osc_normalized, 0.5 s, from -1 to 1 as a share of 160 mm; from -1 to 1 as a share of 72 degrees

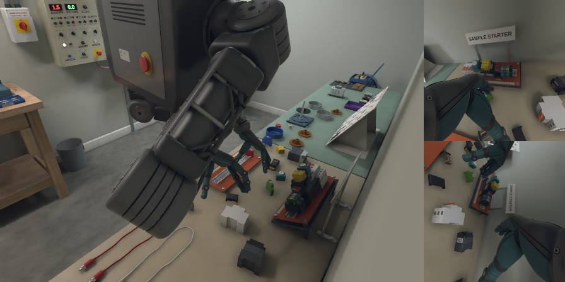R 34 -193 214, -34 -61 -72, 89 -45 -4, 96, tips 15 -12 123, 21 106 124, 4 106 125, -13 107 122. L 261 -105 138, -33 -9 -94, -64 76 15, 96, tips 15 12 123, 21 -106 124, 4 -106 125, -13 -107 122. Base. Camera -347 -542 687, 59 62 -51, 74 -68 2

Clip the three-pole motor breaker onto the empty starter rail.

[0.000, 0.000, 0.000, 0.000, 0.000, 0.000, -1.00, 0.000, 0.000, 0.000, 0.000, 0.000, 0.000, 0.000, 0.000, 0.000, 0.000, 0.000, 0.000, -0.690, -0.327, -0.060, -0.157, 0.104, -0.210, -1.00, 0.000, 0.000, 0.000, 0.000, 0.000, 0.000, 0.000, 0.000, 0.000, 0.000, 0.000, 0.000, 0.000, 0.000, 0.000]
